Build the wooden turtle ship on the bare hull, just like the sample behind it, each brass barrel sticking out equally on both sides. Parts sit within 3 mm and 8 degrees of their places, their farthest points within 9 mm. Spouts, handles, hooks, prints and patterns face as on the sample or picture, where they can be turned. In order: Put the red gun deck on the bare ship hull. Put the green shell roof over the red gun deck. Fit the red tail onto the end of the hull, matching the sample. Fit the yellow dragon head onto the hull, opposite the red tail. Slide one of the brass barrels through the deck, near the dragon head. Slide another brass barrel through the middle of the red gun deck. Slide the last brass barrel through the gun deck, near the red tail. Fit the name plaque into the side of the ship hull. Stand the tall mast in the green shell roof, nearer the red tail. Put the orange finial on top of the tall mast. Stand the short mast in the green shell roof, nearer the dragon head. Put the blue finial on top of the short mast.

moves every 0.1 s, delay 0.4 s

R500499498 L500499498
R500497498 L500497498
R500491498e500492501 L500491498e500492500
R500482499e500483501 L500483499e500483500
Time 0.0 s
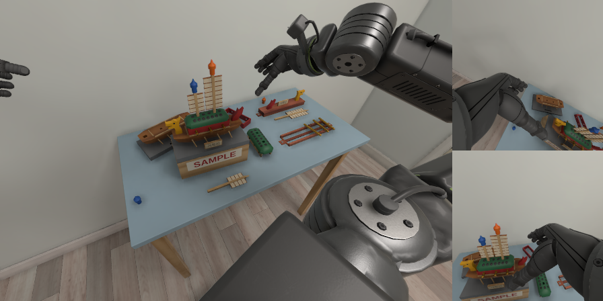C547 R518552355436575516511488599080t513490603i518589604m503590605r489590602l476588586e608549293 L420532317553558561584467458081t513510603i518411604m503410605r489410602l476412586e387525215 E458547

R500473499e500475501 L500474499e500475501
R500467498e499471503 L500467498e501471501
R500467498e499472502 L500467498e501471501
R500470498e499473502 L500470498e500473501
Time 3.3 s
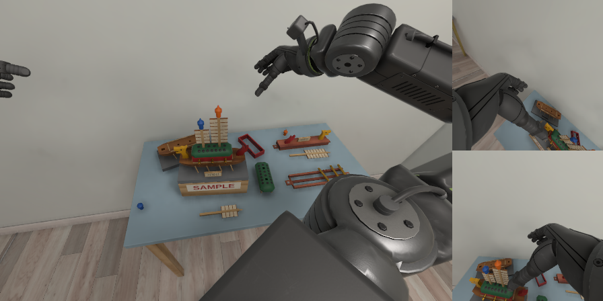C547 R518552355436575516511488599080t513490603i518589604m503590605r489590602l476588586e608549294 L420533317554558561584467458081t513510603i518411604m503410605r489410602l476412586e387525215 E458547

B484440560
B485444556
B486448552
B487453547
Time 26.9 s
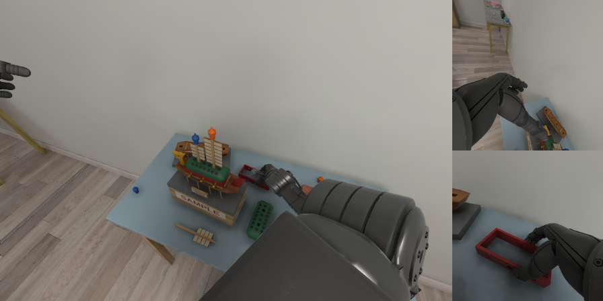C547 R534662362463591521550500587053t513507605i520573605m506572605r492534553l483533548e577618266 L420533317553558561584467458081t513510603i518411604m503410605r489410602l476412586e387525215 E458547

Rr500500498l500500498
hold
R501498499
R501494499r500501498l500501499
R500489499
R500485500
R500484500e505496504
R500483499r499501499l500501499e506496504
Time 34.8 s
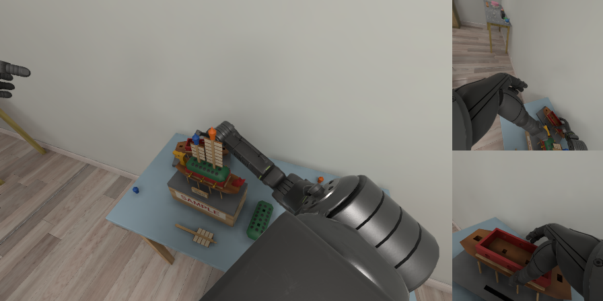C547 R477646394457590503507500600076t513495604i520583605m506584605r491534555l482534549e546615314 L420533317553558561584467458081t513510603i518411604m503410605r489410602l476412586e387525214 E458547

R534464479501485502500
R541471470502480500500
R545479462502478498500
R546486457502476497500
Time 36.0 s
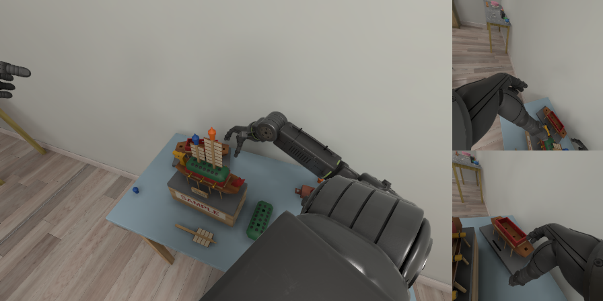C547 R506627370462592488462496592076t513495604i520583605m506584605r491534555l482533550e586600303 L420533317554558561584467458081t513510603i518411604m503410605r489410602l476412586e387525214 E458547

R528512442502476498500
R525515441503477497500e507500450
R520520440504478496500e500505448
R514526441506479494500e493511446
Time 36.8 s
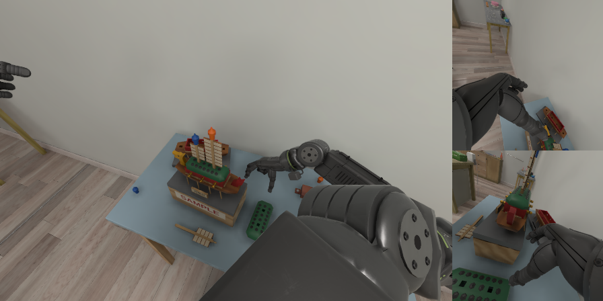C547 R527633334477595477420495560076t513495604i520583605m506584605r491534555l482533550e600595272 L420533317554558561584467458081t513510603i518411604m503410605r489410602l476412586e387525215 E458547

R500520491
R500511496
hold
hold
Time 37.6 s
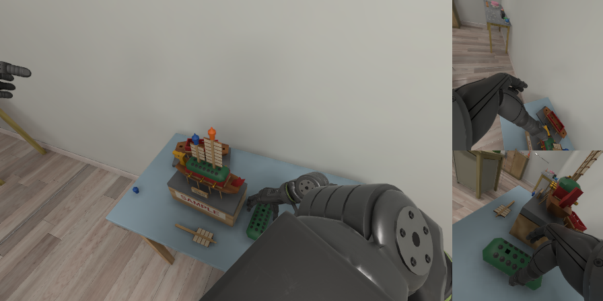C547 R529650317491598482410500544076t513495604i520583605m506584605r491534555l482533550e596599256 L420533317553558561584467458081t513510603i518411604m503410605r489410602l476412586e387525215 E458547

R501518498
R501518497
R500517497500499500500
R500514497
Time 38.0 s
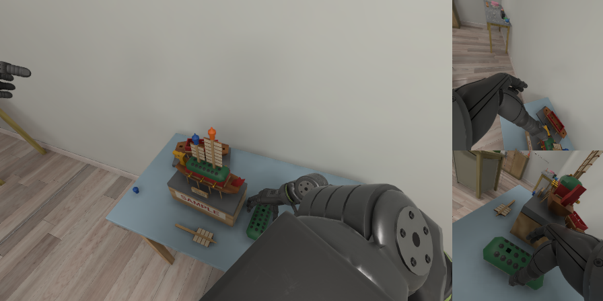C547 R529651317491598482410500544076t513495604i520583605m506584605r491534555l482533550e595600256 L420533317553558561584467458081t513510603i518411604m503410605r489410602l476412586e387525215 E458547

R500512498
hold
hold
R500501499
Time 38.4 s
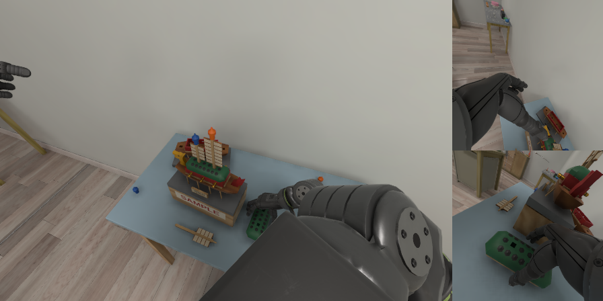C547 R529657317491598482410500544076t513495604i520583605m506584605r491534555l482533550e594601255 L420533317553558561584467458081t513510603i518411604m503410605r489410602l476412586e387525215 E458547

hold
hold
hold
R500499499t500506500i500495500m500495500
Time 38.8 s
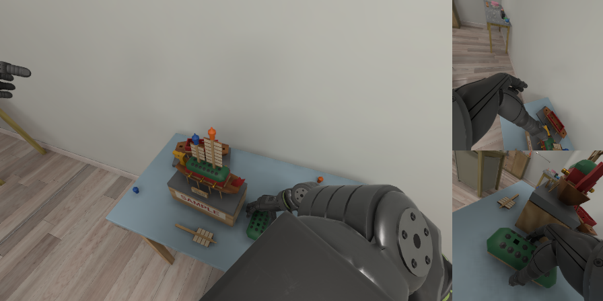C547 R529660316491598482410500543076t513495604i520583605m506584605r491534555l482533550e593602256 L420533317553558561584467458081t513510603i518411604m503410605r489410602l476412586e387525215 E458547

hold
Ri500496500m500495500
R501499500t499505500i500496500m500495500
Rt499506500i500496500m500495500
Ri500496500m500495500
R500499499t500505500i500496500m500495500
Rt500501500i500501500m500500499
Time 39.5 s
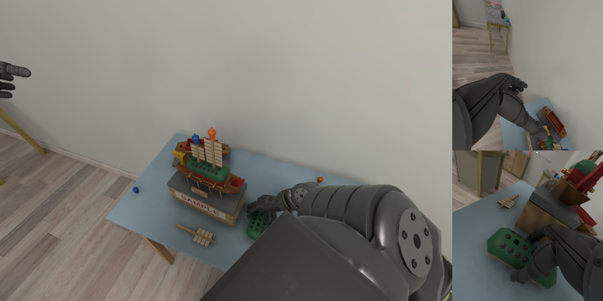C547 R529660316491598482410500543065t513501604i520578605m505579605r491534555l482533550e593602256 L420533317553558561584467458081t513510603i518411604m503410605r489410602l476412586e387525215 E458547

R500497499t500505500i500499500m500498499l501500499
R500493499t501510500i500496500m500496500r500500498l501500498
R500489499t501513500i500494500m500494500
R500485499r500500498l501500498
R500483499t501512499i499493500m500493499r500500498l501500498
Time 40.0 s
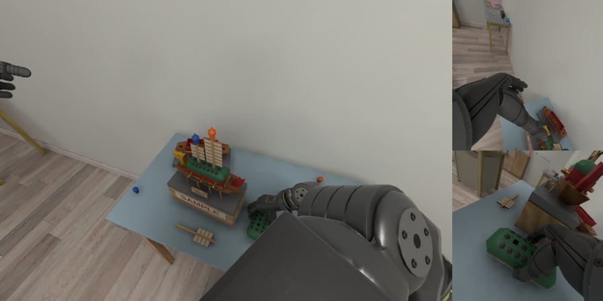C547 R529660317491598482410500543057t512505604i520574605m505574606r491534555l482533550e593602256 L420533317553558561584467458081t513510603i518411604m503410605r489410602l476412586e387525215 E458547

R500483499r500500498
R500486499r500500498l500500498
Rr500500498l500500498
hold
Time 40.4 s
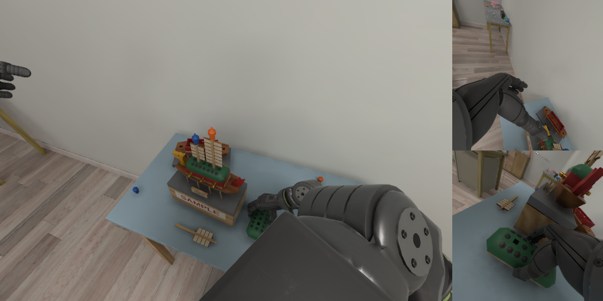C547 R529657316491598481410500543055t513507605i520574605m506574605r492534553l483533548e594601256 L420533317553558561584467458081t513510603i518411604m503410605r489410602l476412586e387525215 E458547

Rt500513499i500494500r500500498l500500498
hold
hold
R502494504498502502500r500501498l500501499
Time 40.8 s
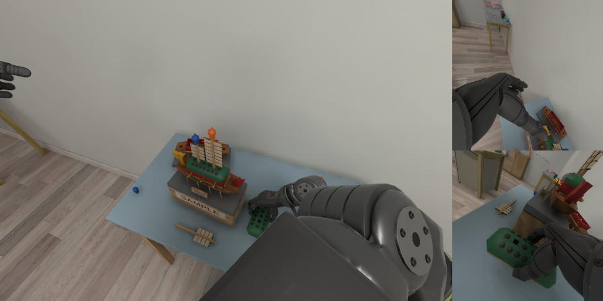C547 R529653316491598482410500543055t513506604i520574605m506574605r492534551l483533546e595600256 L420533317553558561584467458081t513510603i518411604m503410605r489410602l476412586e387525215 E458547

R505488511497504503500
R509479522495507505500
R511472532493509506500
R512465541491512507500
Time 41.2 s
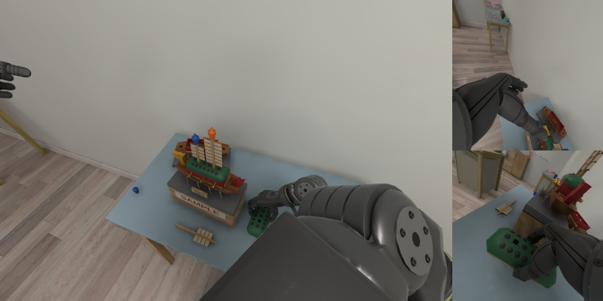C547 R529652316491598482410500543055t512507604i520574605m506574605r492534549l482533544e595600256 L420533317553558561584467458081t513510603i518411604m503410605r489410602l476412586e387525215 E458547

R511461548489514507500
R507460553489515506500
R502460556490517505500
R494463557491518503500e504485556
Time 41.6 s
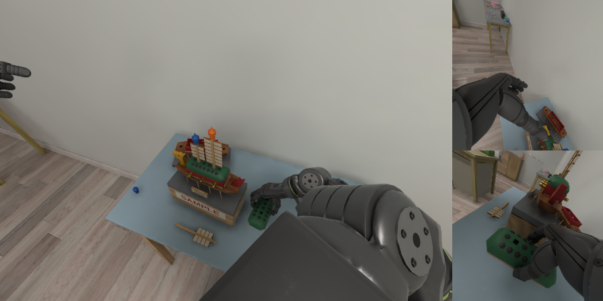C547 R531647322485596477413498549055t512507604i520574605m506574605r492535548l482534543e596599260 L420533317553558561584467458081t513510603i518411604m503410605r489410602l476412586e387525215 E458547

R487466557491519501500e503479559
R479469557492520499500e500476561
R473472556494520497500
R465476552496521496500e487480558
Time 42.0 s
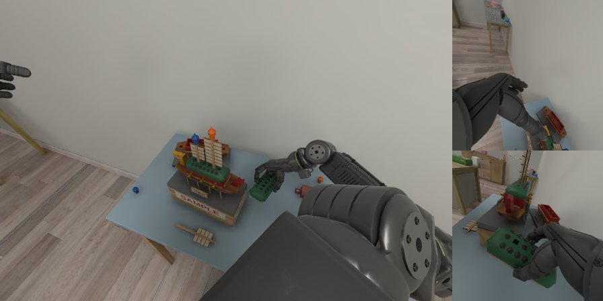C547 R533634339474591469422499563055t512507604i520574605m506574605r492535548l482534543e597599274 L420533317553558561584467458081t513510603i518411604m503410605r489410602l476412586e387525215 E458547

R458480549497521495500e482478558
R452483544498522495500e479472558
R447486540499522496500
R444489535501522496500e471467555
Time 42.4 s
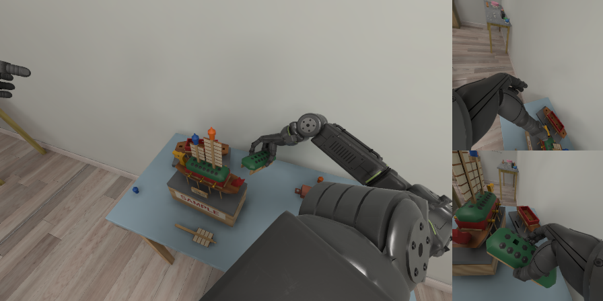C547 R527624358467588466437507578055t512507604i520574605m506574605r492535548l482534543e597592293 L420533317553558561584467458081t513510603i518411604m503410605r489410602l476412586e387525215 E458547

R443492531502523497500e460492546
R442496528504523497500t502512499r500501499l500501500e449516537
R438500524505522496500e437534530
R436507522506520494500e427538526
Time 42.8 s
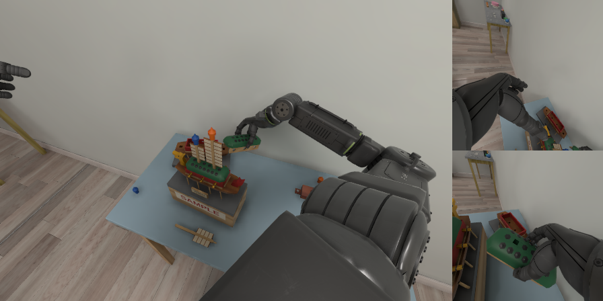C547 R514619372465588469455513588055t512507604i520574605m506574605r492535548l482534543e591583313 L420533317553558561584467458081t513510603i518411604m503410605r489410602l476412586e387525214 E458547

R436515520508519491500e425529524
R445523518509515487500e429521519
R457529516510511485500
R473531511508507487500
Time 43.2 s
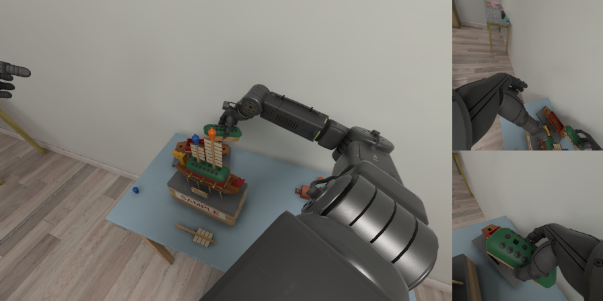C547 R494617384462590481483513598055t513507604i520574605m506574605r492536547l482534543e577584326 L420533317553558561584467458081t513510603i518411604m503410605r489410602l476412586e387525214 E458547

R484532506506504490500
R492528501
R496524499
R499515498
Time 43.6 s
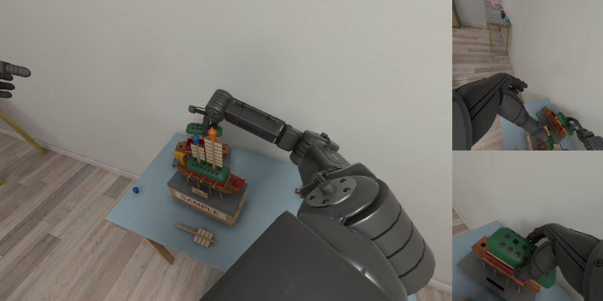C547 R477624392471596495503507600055t513507604i520574605m506574605r492536547l482535543e555592333 L420533317553558561584467458081t513510603i518411604m503410605r489410602l476412586e388525214 E458547

hold
Rt500513499
hold
hold
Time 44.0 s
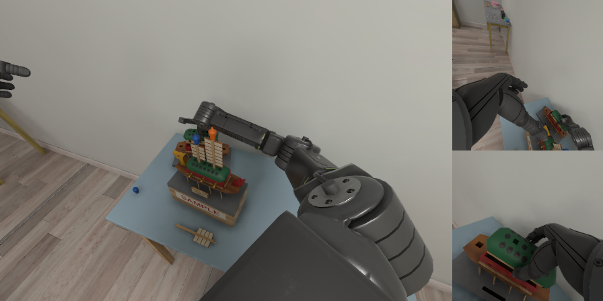C547 R473634395479598500507501600055t513507604i520574605m506574605r492536547l482535543e547596332 L420533317553558561584467458081t513510603i518411604m503410605r489410602l476412586e387525214 E458547

hold
hold
hold
R500498498
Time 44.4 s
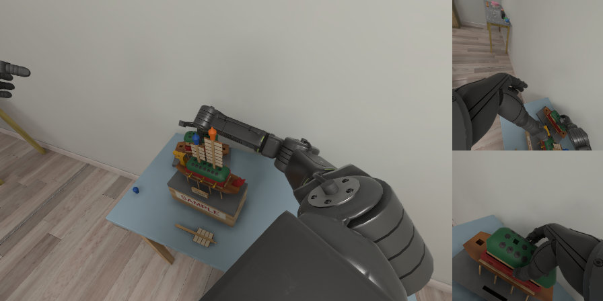C547 R473636394480598500507501600055t513507604i520574605m506574605r492536547l482535543e547597332 L420533317553558561584467458081t513510603i518411604m503410605r489410602l476412586e387525214 E458547

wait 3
R500500498
hold
R500501498
R500501499
R500501499
R501501499
hold
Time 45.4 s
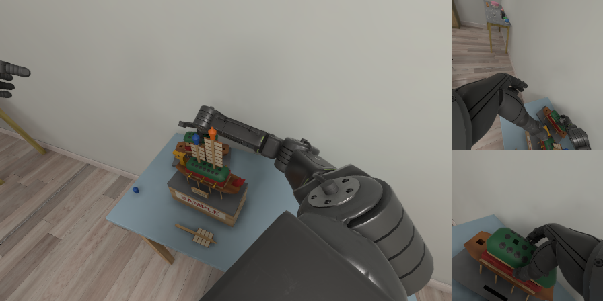C547 R473636394480598500507501600055t513507604i520574605m506574605r492536547l482535543e546597332 L420533317553558561584467458081t513510603i518411604m503410605r489410602l476412586e387525214 E458547

R500500499
hold
R499499498
R500499498t499512499
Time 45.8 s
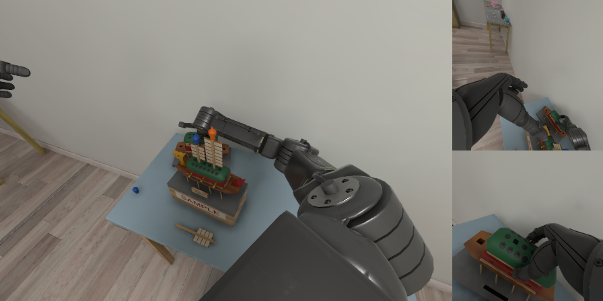C547 R473637394480598500507501600055t513507604i520574605m506574605r492536547l482535543e546597332 L420533317553558561584467458081t513510603i518411604m503410605r489410602l476412586e387525214 E458547

R501499498
hold
R501499499
R501501499
R500503499
hold
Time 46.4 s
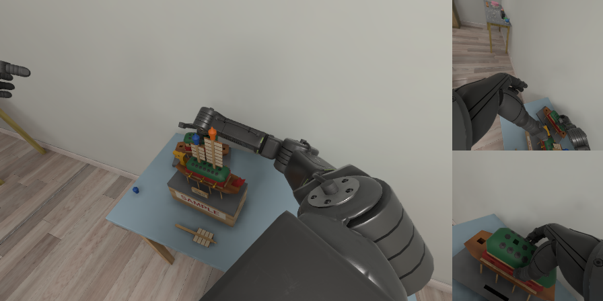C547 R472637394480598500507501600055t512506604i520574605m506574605r492536547l482535543e546597332 L420533317553558561584467458081t513510603i518411604m503410605r489410602l476412586e387525214 E458547

Rt501513500
R500502499501500500500
hold
hold
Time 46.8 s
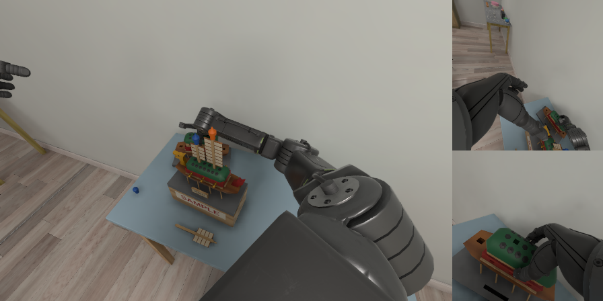C547 R473638394479598500507501600055t512507604i520574605m506574605r492536547l482535543e546597332 L420533317553558561584467458081t513510603i518411604m503410605r489410602l476412586e387525214 E458547

hold
R500498499
R500495499
R500495499
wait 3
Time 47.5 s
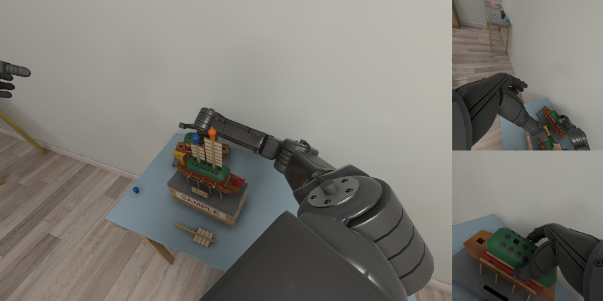C547 R472638394479598501507501600055t512507604i520574605m506574605r492536547l482535543e546597332 L420533317553558561584467458081t513510603i518411604m503410605r489410602l476412586e387525215 E458547

hold
hold
hold
R501499499499501501500t502513499m499493500
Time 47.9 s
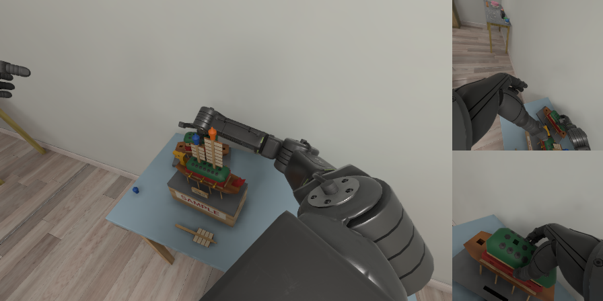C547 R472637394479598501507500600055t512507605i520574605m506574605r492536547l482535543e546597331 L420533317553558561584467458081t513510603i518411604m503410605r489410602l476412586e387525214 E458547

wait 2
R501499499500501500500
R501500499
R500500499
R499500499
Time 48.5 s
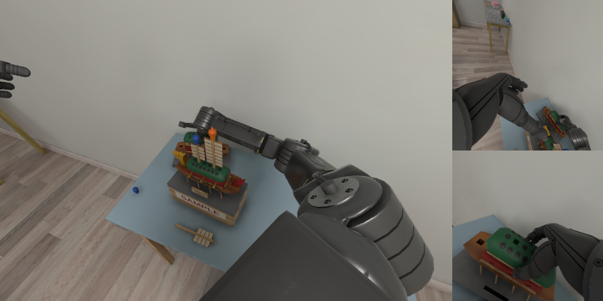C547 R473637394479598501507501600055t513507605i520574605m505574606r492536547l482535543e547597331 L420533317553558561584467458081t513510603i518411604m503410605r489410602l476412586e387525214 E458547

hold
R500499498
hold
R501499498
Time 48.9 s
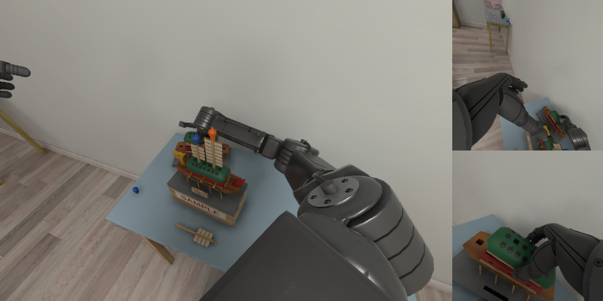C547 R473637394479598501508501600055t513506605i520574605m505574606r492536547l482535543e546597331 L420533317553558561584467458081t513510603i518411604m503410605r489410602l476412586e387525214 E458547

Rt500513499m500494499
R501500499
R501501499
R500503499
hold
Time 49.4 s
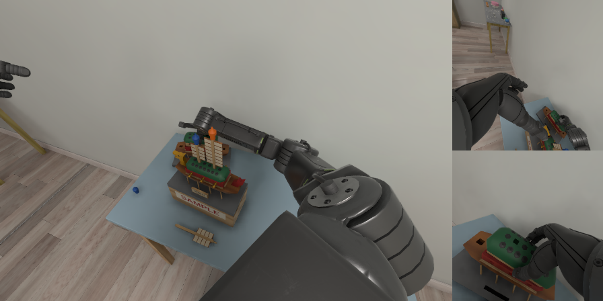C547 R473637394479598501508501600055t513506605i520574605m505574606r492536547l482535543e546597331 L420533317553558561584467458081t513510603i518411604m503410605r489410602l476412586e387525214 E458547

hold
Rt499512499
hold
hold
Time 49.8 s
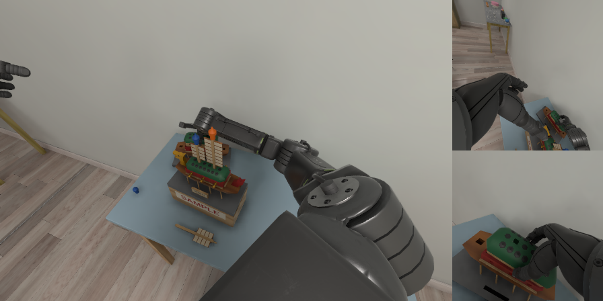C547 R473638394479598501508501600055t513507604i520574605m505574605r492536547l482535543e546597331 L420533317553558561584467458081t513510603i518411604m503410605r489410602l476412586e387525214 E458547

R500498499
R500495498
R500494499
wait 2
R501498498
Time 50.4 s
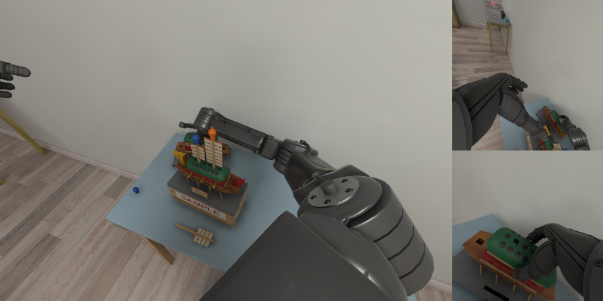C547 R473637394479598500508501600055t513507604i520574605m505574605r492536547l482535543e546597332 L420533317553558561584467458081t513510603i518411604m503410605r489410602l476412586e387525215 E458547

hold
hold
R500499499
hold
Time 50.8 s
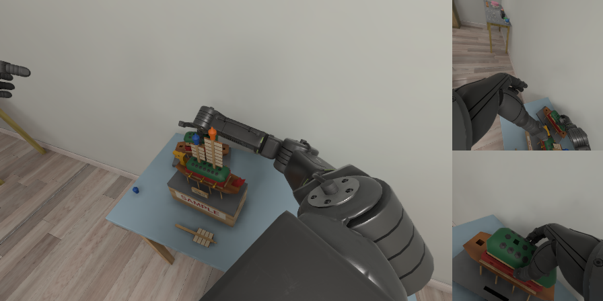C547 R473636394479598501508501600055t512507604i520574605m505574605r492536547l482535543e546597331 L420533317553558561584467458081t513510603i518411604m503410605r489410602l476412586e387525214 E458547

R500499499501500499500
hold
R500500499
hold
R500501499
hold
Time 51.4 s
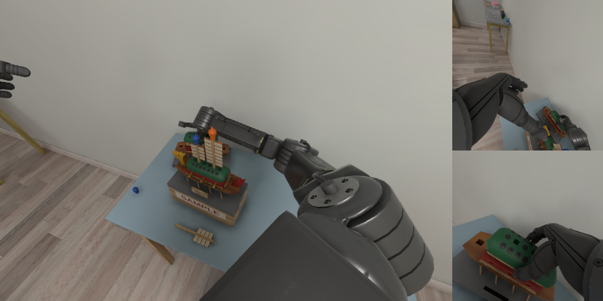C547 R473637394479598501508501600055t512507604i520574605m505574605r492536547l482535543e546597331 L420533317553558561584467458081t513510603i518411604m503410605r489410602l476412586e387525214 E458547

R500500498
hold
hold
R501499498
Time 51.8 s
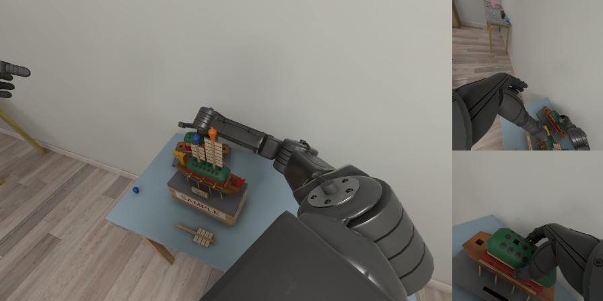C547 R473637394480598501508500600055t512507604i520574605m505574605r492536547l482535543e546597331 L420533317553558561584467458081t513510603i518411604m503410605r489410602l476412586e387525214 E458547

hold
R501500499
R500501499
R500502499t502512499
R500502499
hold
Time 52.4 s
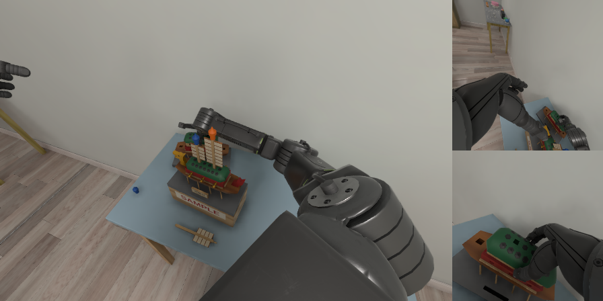C547 R473637394480598501508500600055t512507604i520574605m505574605r492536547l482535543e546598331 L420533317553558561584467458081t513510603i518411604m503410605r489410602l476412586e387525214 E458547

hold
hold
R500504498
R500509498501499501500
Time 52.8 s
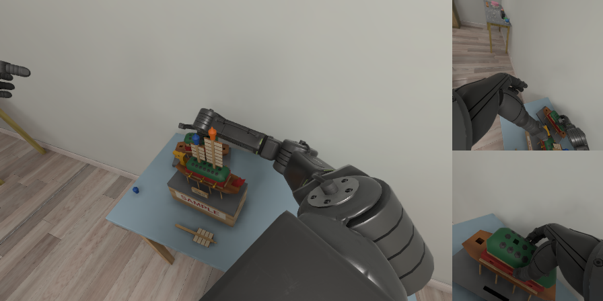C547 R473638394480598501508500600055t512507604i520574605m505574605r492536547l482535543e546598331 L420533317553558561584467458081t513510603i518411604m503410605r489410602l476412586e387525214 E458547

R500512498
R501511499
R501509499
R501506499
Rt500512499m501493499
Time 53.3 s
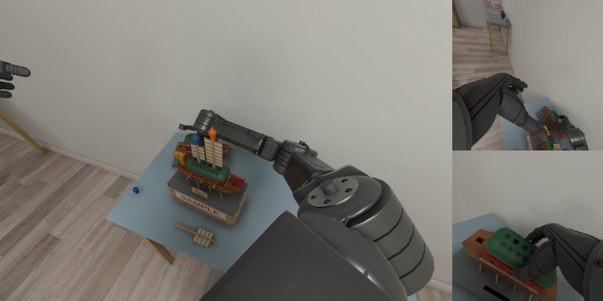C547 R472640394480598501508500600055t513507604i520574605m505574605r492536547l482535543e546598331 L420533317553558561584467458081t513510603i518411604m503410605r489410602l476412586e387525214 E458547

R500501499
hold
hold
Rt500515499i499493500
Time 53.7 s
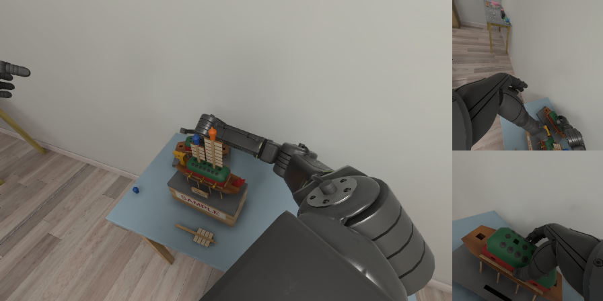C547 R473643394479598502507500600055t513507604i520574605m505574605r492536547l482535543e546600330 L420533317553558561584467458081t513510603i518411604m503410605r489410602l476412586e387525214 E458547

R500499500500501500500t500521498i499490500m499490499
R499499502500503500500t500522498i499489500m499489499
R499499504500505500500t501523497i499488500m500488499
R498499506500507500500
R498500507500508500500e486498503
R497500510500509500500
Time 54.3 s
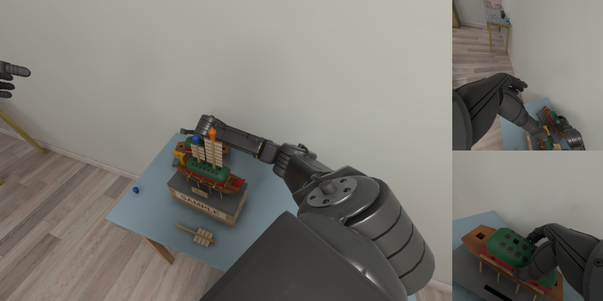C547 R472644394479598502508499600054t512507604i520574605m506574605r492536547l482535543e545600330 L420533317553558561584467458081t513510603i518411604m503410605r489410602l476412586e387525214 E458547

R497500511500510500500t506526497i499493499m499491498
R497500512500511500500
R497500512501512500500t509526497
R497500512501511500500
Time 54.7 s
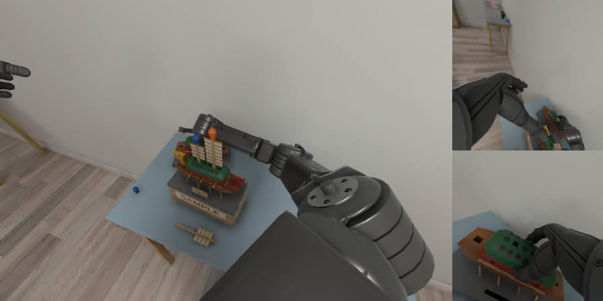C547 R472644396479598503514500599054t509505604i520571606m506571605r492536547l482535543e542600331 L420533317553558561584467458081t513510603i518411604m503410605r489410602l476412586e387525215 E458547

R497500511501511500500t512527497
R498500510501510500500
R498500508501509500500
R499500506t514527497
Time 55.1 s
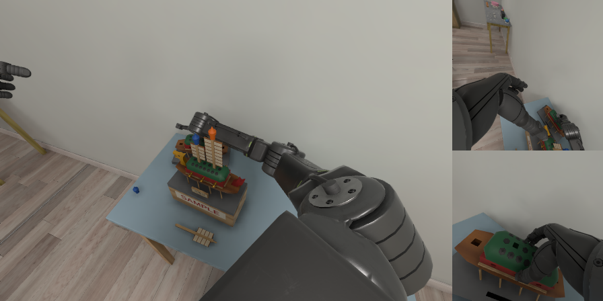C547 R471644400480598505525500597054t507504604i520570605m506571605r492536547l482535543e537599332 L420533317553558561584467458081t513510603i518411604m503410605r489410602l476412586e387525215 E458547

R499500504500505500500
R500500503t515527497m498491499
hold
hold
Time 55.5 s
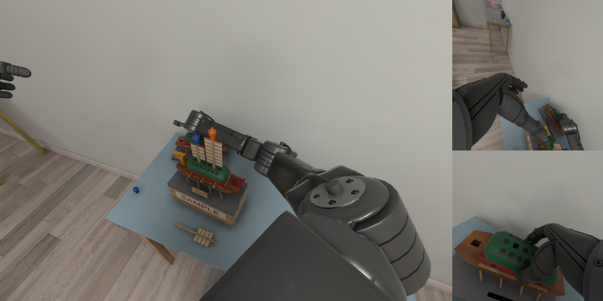C547 R470644403480598507534500594054t507504604i520570605m506572605r492536547l482535543e532599332 L420533317553558561584467458081t513510603i518411604m503410605r489410602l476412586e387525215 E458547

Rt515527497i498493500
hold
hold
hold
